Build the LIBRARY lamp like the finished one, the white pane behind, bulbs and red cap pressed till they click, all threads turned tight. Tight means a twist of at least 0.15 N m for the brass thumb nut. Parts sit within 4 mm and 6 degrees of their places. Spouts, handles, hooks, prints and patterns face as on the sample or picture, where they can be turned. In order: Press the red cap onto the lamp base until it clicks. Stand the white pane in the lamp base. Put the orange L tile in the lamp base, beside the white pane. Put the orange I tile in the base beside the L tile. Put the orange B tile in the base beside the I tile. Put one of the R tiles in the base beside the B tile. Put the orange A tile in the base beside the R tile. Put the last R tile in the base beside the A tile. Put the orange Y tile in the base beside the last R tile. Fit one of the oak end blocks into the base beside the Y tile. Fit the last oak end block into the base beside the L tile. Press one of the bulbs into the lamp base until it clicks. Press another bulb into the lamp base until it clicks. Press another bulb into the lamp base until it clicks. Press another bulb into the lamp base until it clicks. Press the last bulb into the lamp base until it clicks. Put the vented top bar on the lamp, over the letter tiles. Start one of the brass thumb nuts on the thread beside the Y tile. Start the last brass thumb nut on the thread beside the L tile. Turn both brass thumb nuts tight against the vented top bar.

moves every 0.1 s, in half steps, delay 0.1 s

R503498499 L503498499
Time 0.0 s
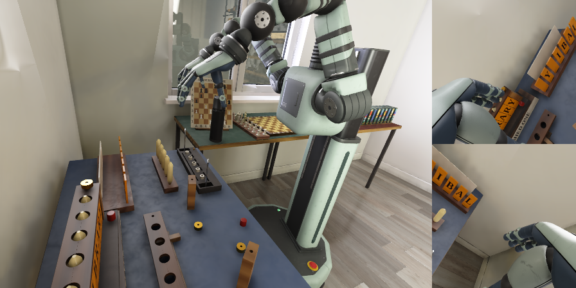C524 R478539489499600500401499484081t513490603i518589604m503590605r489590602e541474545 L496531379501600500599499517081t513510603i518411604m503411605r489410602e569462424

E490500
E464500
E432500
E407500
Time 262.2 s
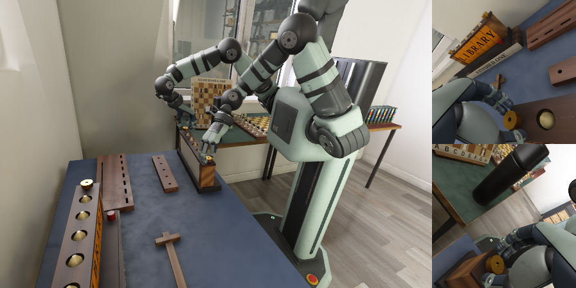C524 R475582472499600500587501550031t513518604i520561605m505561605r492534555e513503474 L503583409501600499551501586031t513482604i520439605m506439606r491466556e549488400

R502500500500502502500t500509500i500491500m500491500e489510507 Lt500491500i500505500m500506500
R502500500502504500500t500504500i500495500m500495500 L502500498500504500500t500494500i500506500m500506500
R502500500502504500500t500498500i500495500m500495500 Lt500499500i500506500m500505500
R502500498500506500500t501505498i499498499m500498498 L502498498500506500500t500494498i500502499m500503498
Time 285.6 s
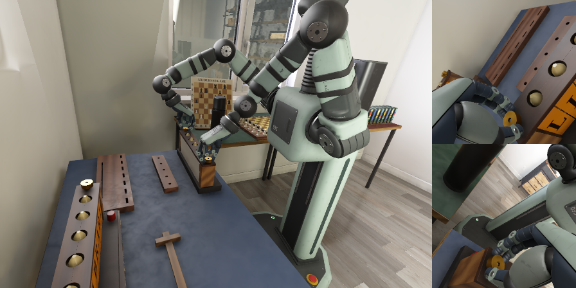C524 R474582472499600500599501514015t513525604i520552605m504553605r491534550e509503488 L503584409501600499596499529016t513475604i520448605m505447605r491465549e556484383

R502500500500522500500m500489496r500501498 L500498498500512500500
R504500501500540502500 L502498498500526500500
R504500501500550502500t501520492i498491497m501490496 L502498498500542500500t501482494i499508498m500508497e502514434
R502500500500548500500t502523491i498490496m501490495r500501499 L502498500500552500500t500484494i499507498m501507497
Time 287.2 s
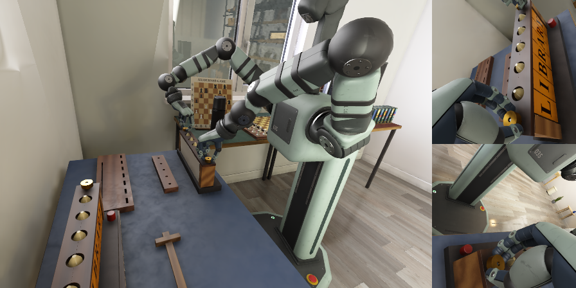C524 R475582472499600500583501445015t512525604i520552605m505553605r491536547e511502505 L503584410501600499584499446015t513475604i520448605m505447605r491464547e560495352

R502500500500552500500t502519493 L500498500500562500500
R502500500500530500500 L500498500500536500500m500508497
Li498508498
Lt499482494
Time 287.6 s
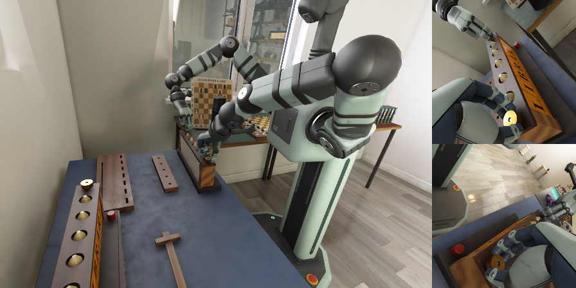C524 R475582472499600500561501421015t512525604i521552605m505553605r491536547e515499514 L503584410501600499557499418015t513475604i520448605m505447605r491464547e560501345

L500498500500500500500
hold
R502500500500502500500 L500498500500502500500
R502500500500520500500 L500498500500518500500
R502500498500542500500 L500498500500542500500
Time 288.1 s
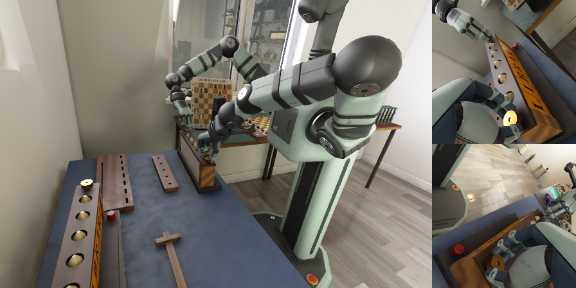C524 R475582472499600500561501421015t512525604i521552605m505553605r491536547e515499514 L503584410500600500557499418015t513475604i520448605m505447605r491464547e560501344

R502500498500570500500 L500498500498570500500e471516506
R502500500500590500500 L500498500498590500500
R502498500500584500500 L500498500500584500500
R502498500500562500500t503519493m499491496 L500498500500564500500
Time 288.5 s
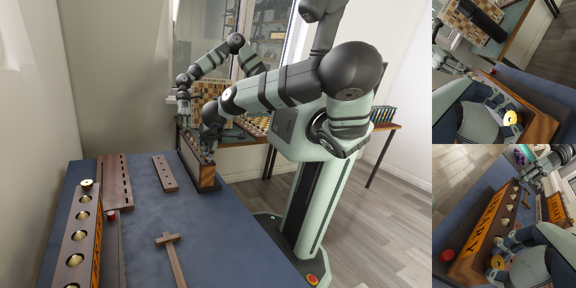C524 R475582473499600500509500400015t512525604i521552605m505553605r491536547e522496522 L503584409500600499505499400015t513475604i520448605m505447605r491464547e555504346

R502500500500534500500 L500498500500536500500
hold
R500498500502502500500
Re498504504
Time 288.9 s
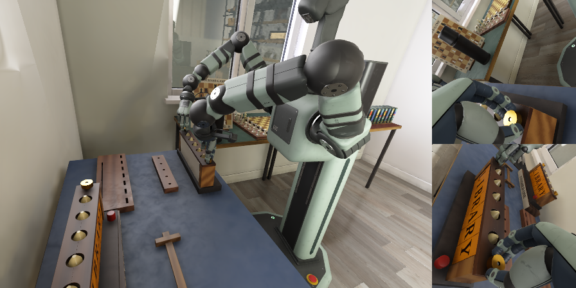C524 R475582473499600500488500401015t512526604i521552605m504553605r491536547e527493525 L503584409500600500483500401015t513474604i520447605m505446605r491464547e550504350

hold
hold
hold
hold
R500500500500522500500 L500498502498522500500
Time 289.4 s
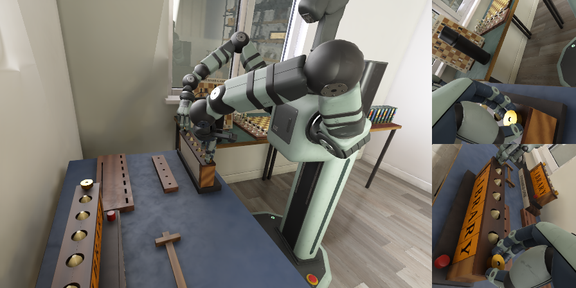C524 R475582473499600501487501401015t512526604i521552605m504553605r491536547e527494525 L503584409500600500483500401015t513474604i520447605m505446605r491464547e550504350

R500500498500548500500 L500498500498548500500
R500498498500574500500 L500500500498574500500t498483493i498510496
R500498500500590500500t504517495i498492498m500492497 L500500500498590500500
R500498500500582502500t504513496i498494498m501494497 L500498502498582498500
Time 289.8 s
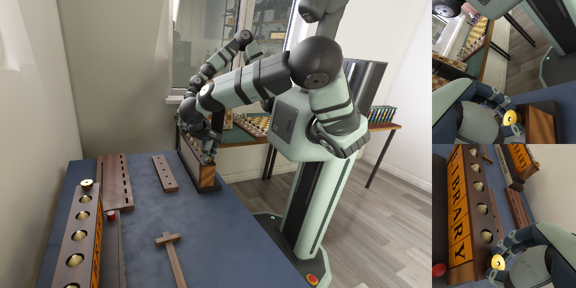C524 R475582473499600501449500414015t512525604i521552605m504553605r491536547e531491526 L503584409500600500445500416015t513474604i520447605m505446605r491464547e545502358

R500500500500560502500 L502498502498562498500
R500500500500532500500t504514496 L502498500500534500500
R502498500500512500500t505517494i498493497m499492497 L502498500500512500500t496483495
Rt506519494i498492498m499491497
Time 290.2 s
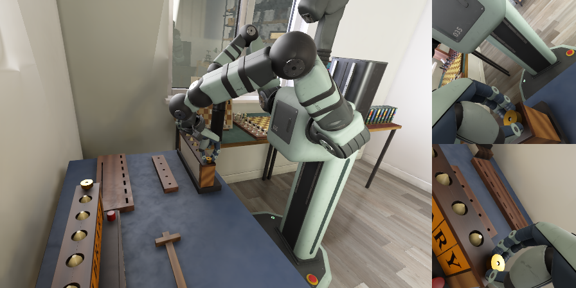C524 R475582472499600501421499438016t511524604i520552605m506554604r491536547e534486521 L503584409501600500419501442015t514474603i520447605m505447605r491464547e539500372

Rt506520493i498491497
L502498500498504500500
Rm499490496 L502498500498514500500t495483493
L502498500500526500500
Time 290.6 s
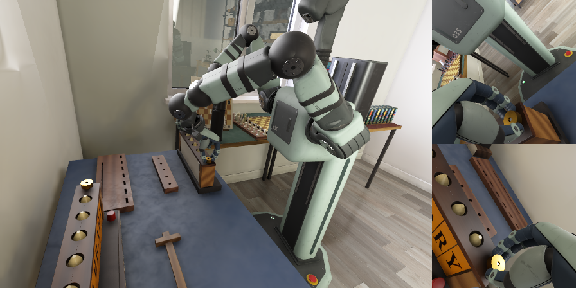C524 R475582472499600501421499439015t512525604i520552605m505554605r491536547e535486520 L503584409501600500417501444015t514474604i520447605m505446605r491464547e539500373

L502498500500542500500
L500498500500552500500
L500498502500548500500
L500498502500536500500t493484494i499508498
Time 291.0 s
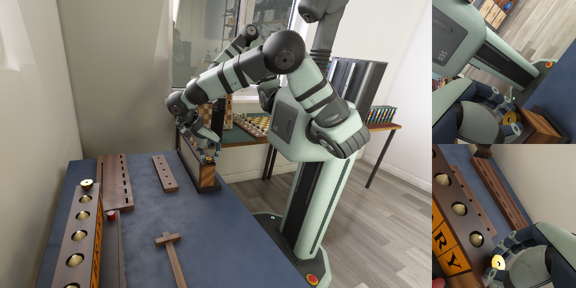C524 R475582472499600501421499439015t513525604i520552605m504553605r491536547e535486520 L503584409502600500406501467014t514474604i519448605m505446605r491464547e537499382

L502498502500520502500
hold
hold
Rt503518493 L502498502500514500500
